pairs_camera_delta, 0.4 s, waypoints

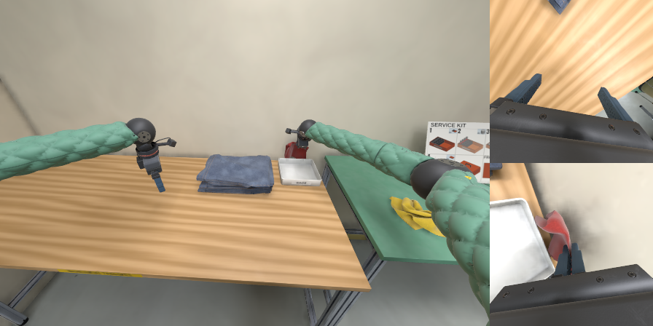R 314 -116 1093, 4 23 97, 4 -97 23, 4. L -333 62 726, 1 78 62, 45 56 -70, 109. Base. Head 3 33. Camera 1454, 0 -83 -55

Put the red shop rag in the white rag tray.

R: position x=-6 y=+128 z=-38 rotation rx=-0.8 ry=-0.1 rz=+0.3 grip=-1 | L: position x=+0 y=+0 z=+0 | base forward=+0 left=+0 turn_left=+0.0
